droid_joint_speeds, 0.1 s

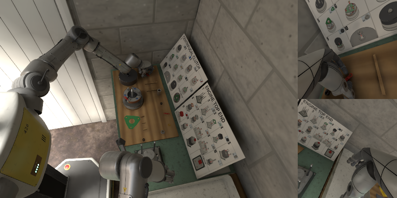R joints 78 53 -53 118 -118 96 -105, 553 -96 311, 0 0 -100, 100 0 0, 104, tips 9 -10 133, 25 112 135, 7 113 135, -11 113 131. L joints 34 83 -74 85 32 -31 90, 589 671 14, 2 2 -100, -83 -55 -3, 11, tips 17 -32 122, 18 -70 124, 7 -47 80, -11 -44 71. Torso joints 733. Base. Camera 511 -262 1041, 6 57 -82, 100 -7 2

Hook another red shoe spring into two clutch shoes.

[0.00, 0.00, 0.00, 0.00, 0.00, 0.00, 0.00, 0.00, 0.000, 0.000, 0.000, 0.000, 0.000, 0.000, 0.000, 0.000, 0.000, 0.000, 0.000, 0.000, 0.01, -0.01, -0.01, -0.02, 0.04, 0.01, -0.03, 0.90, 0.000, 0.000, 0.000, 0.000, 0.000, 0.000, 0.000, 0.000, 0.000, 0.000, 0.000, 0.000, 0.000, 0.000, 0.000, 0.00]
